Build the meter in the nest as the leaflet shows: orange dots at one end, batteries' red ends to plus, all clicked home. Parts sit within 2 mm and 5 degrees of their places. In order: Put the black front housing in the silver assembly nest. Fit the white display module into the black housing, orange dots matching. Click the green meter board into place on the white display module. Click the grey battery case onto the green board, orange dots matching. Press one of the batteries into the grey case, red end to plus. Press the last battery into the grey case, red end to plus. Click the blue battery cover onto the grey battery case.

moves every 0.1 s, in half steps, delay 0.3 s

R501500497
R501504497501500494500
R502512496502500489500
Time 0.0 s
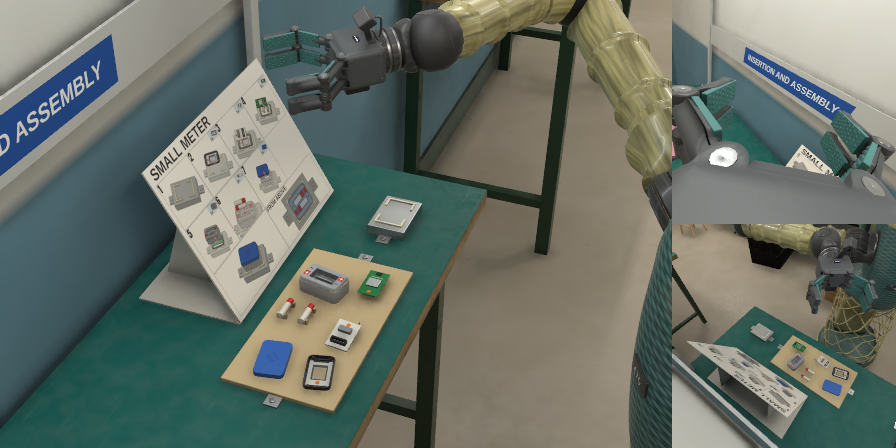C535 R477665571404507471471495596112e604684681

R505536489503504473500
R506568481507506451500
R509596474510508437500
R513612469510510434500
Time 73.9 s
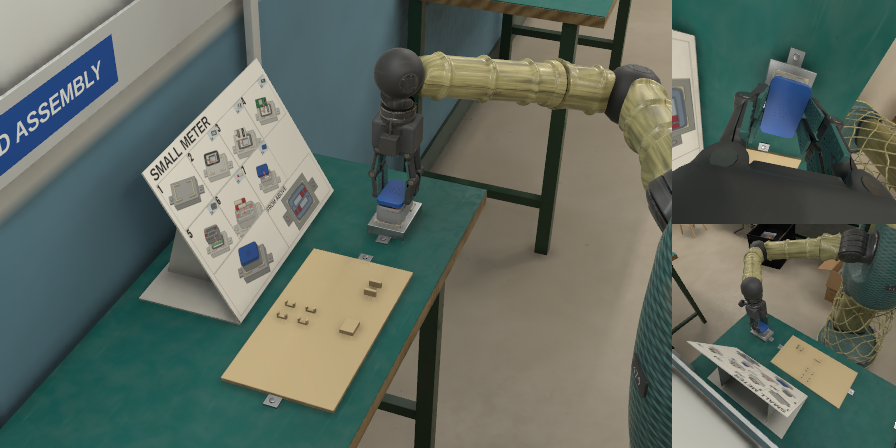C535 R525764650500600500592500460048e635736683

hold
hold
hold
R501502497
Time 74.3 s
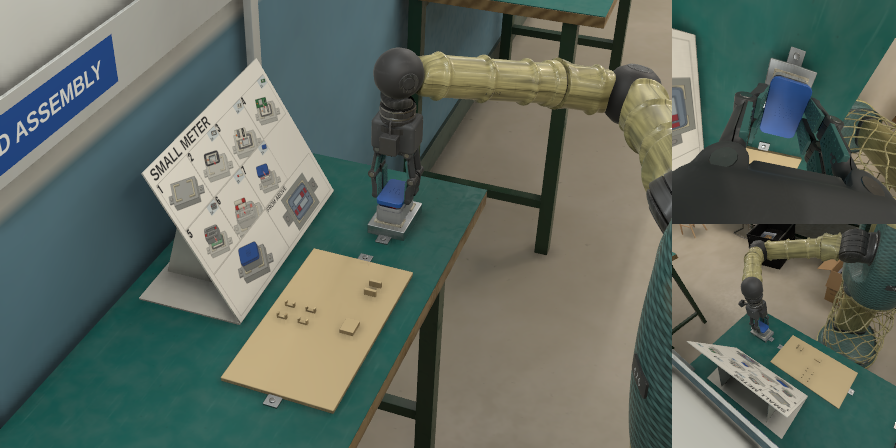C535 R525764650500600500592500460048e635736683

R499504496
R501506497
R502508499
R502510499
R501508497
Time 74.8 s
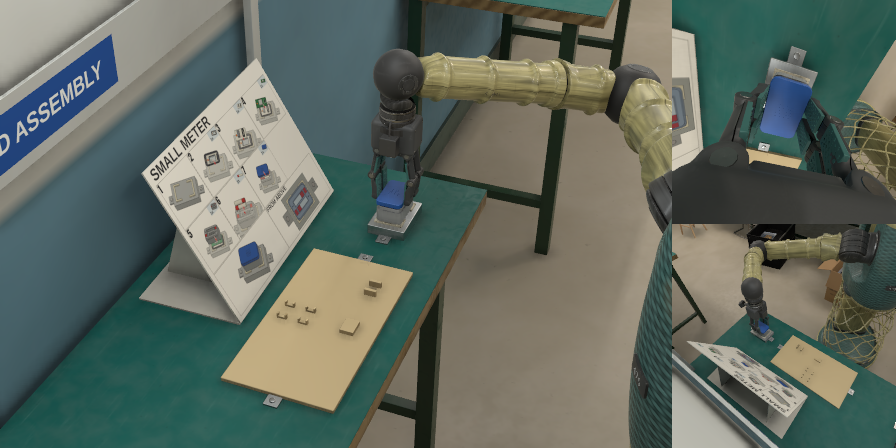C535 R525765649500600500592500460048e635736683

R501504497
R501502497
hold
hold
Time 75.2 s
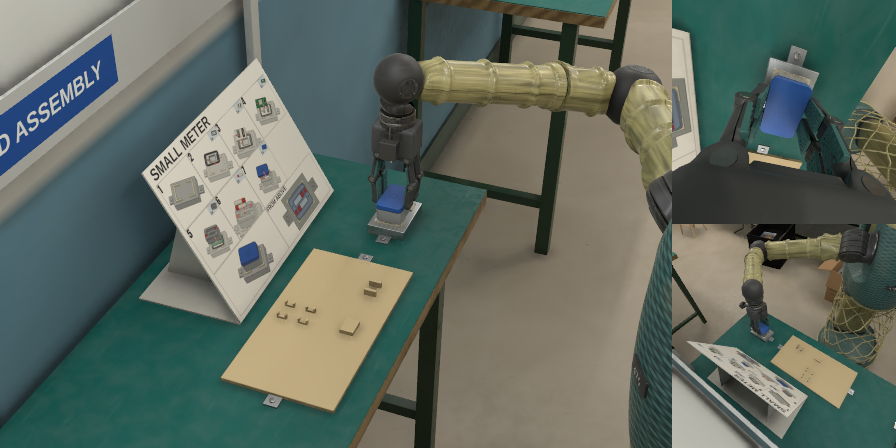C535 R525767649500600500592500460048e636736683

R499508498
R499516498
R500524500
R502532499
R501536497
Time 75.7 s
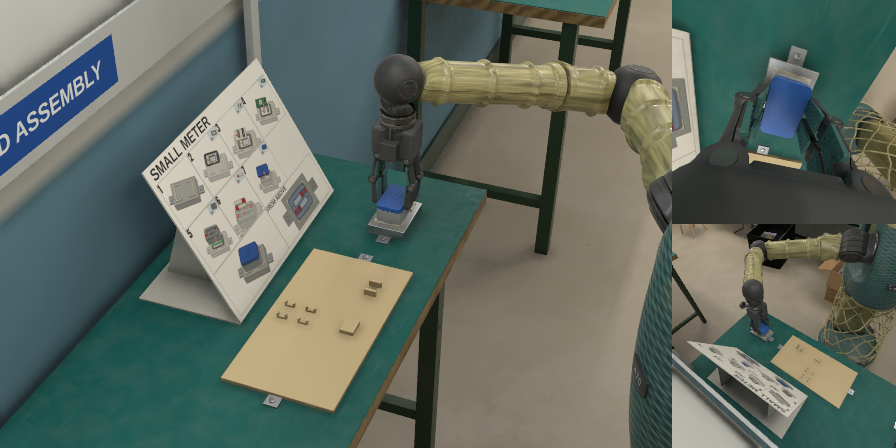C535 R525767649500600501592500460048e636736683

R499538498
R499540498
R499538498
R499530498
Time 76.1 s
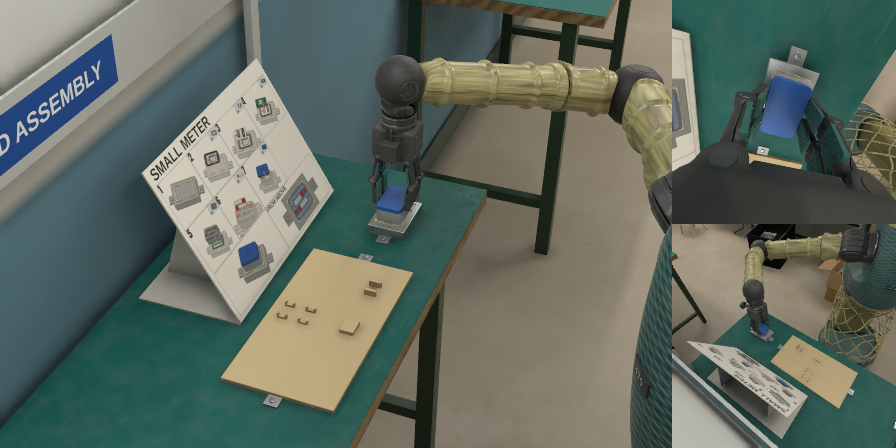C535 R525767649500600501592501460048e636736683

R502522499
R501516497
R499510498
hold
hold
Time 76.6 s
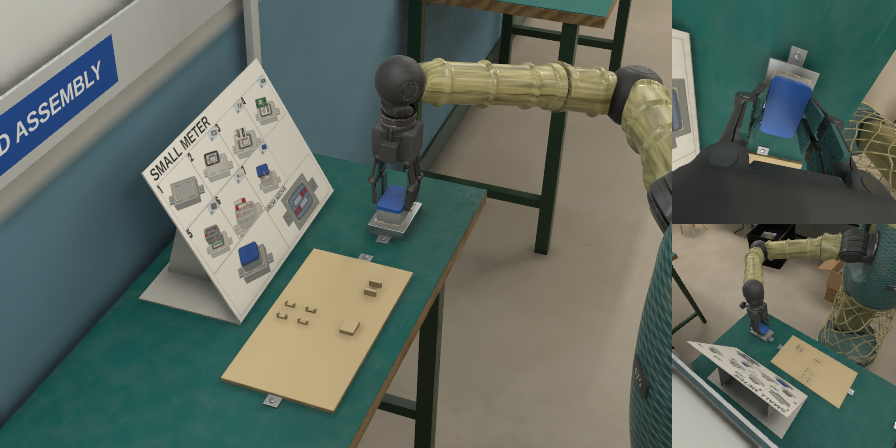C535 R525767649500600501592500460048e636737683

R501506497
R501502497
R501500497
R501500497500500500513
hold
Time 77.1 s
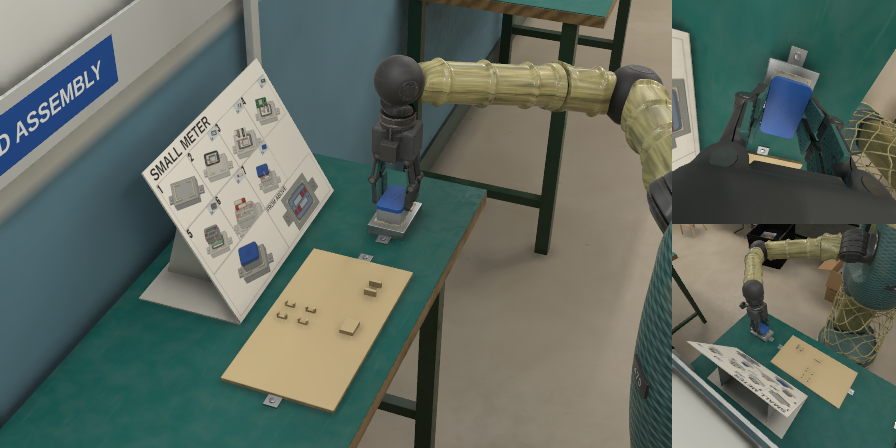C535 R525767649500600501592500461048e636736683

hold
hold
R500498500
R500490500
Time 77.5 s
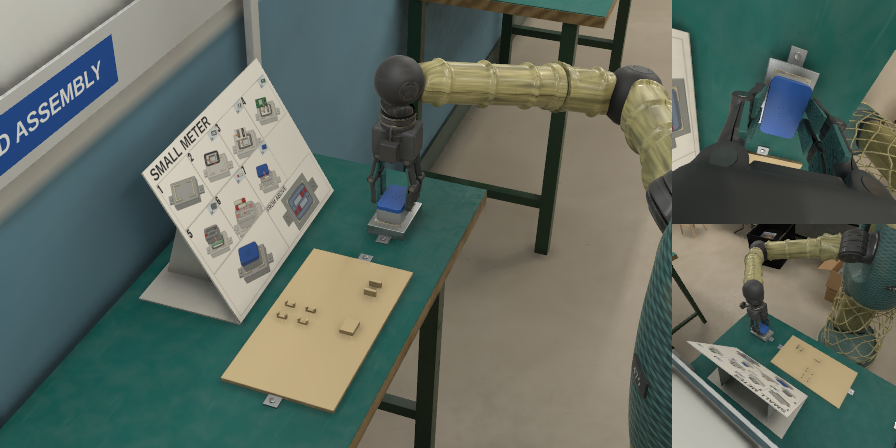C535 R525767649500600501592500461061e636736683

R503480501501500502507
R517462507507500507500
R533446516514500510514e533514494
R551436528520500515500e559502493
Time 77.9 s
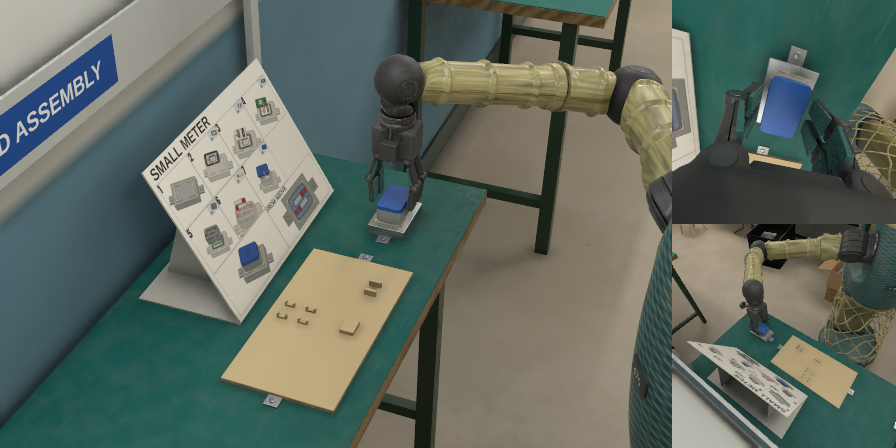C535 R525766649500600500592500461061e636736683

R564436536525500519506e582500489
R569436537526500521500e589496484
R560438534524500517507e583484486
R540456523518500512500e556482490
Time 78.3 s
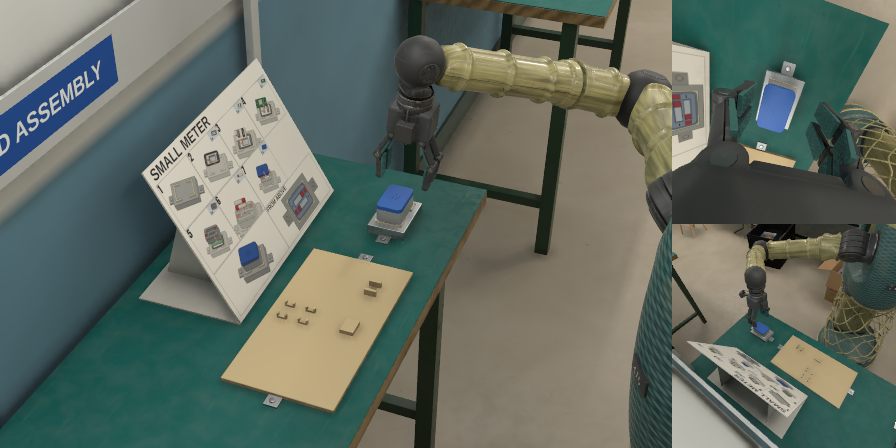C535 R533754655490599512591514461079e648739681

R520474511512500506500e531486496
R506490505
hold
hold
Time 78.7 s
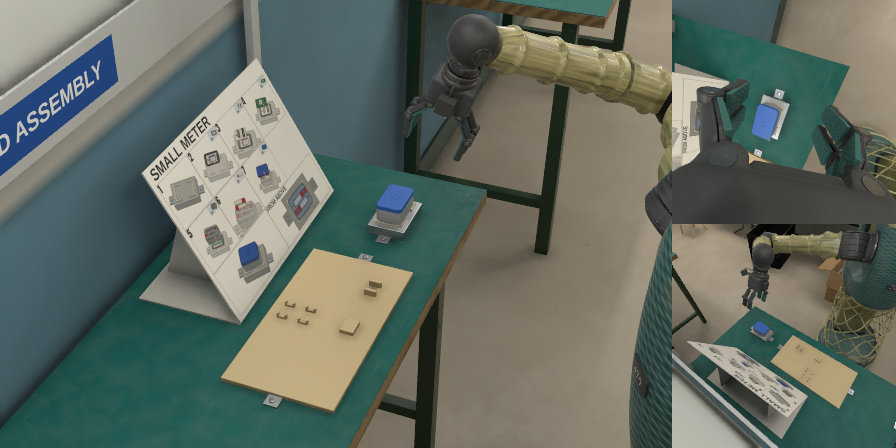C535 R545743661478594527588531465090e661736678

R501498497
hold
hold
hold
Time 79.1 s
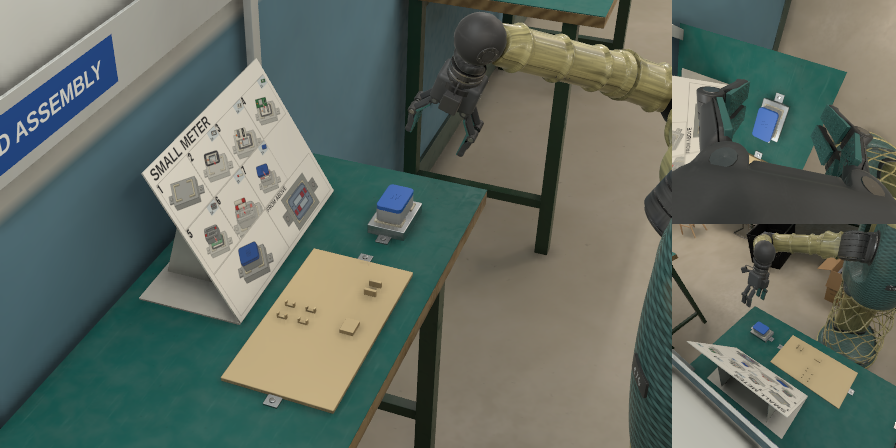C535 R545742661478593528588531465090e662736678

hold
hold
hold
hold
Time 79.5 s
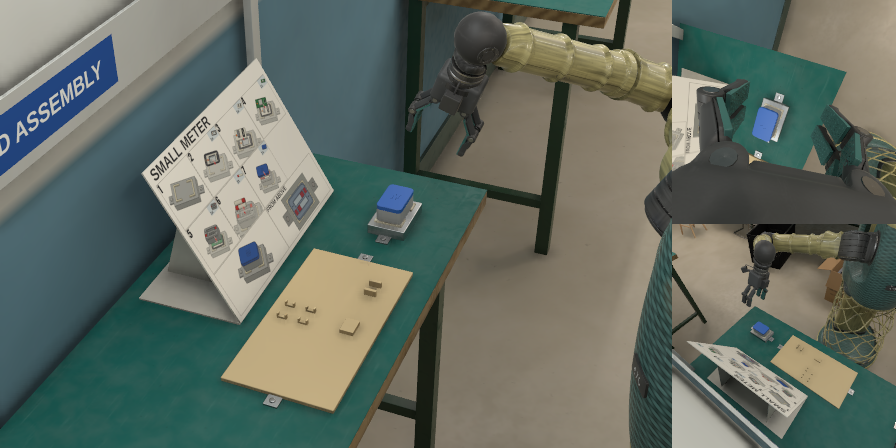C535 R545742661478593528588531465090e662736678

hold
hold
hold
hold
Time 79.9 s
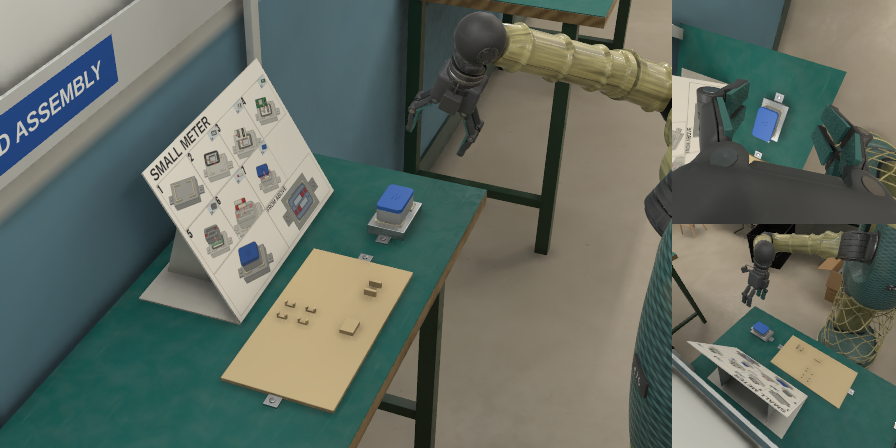C535 R545742661478593528588531465090e662736678

done
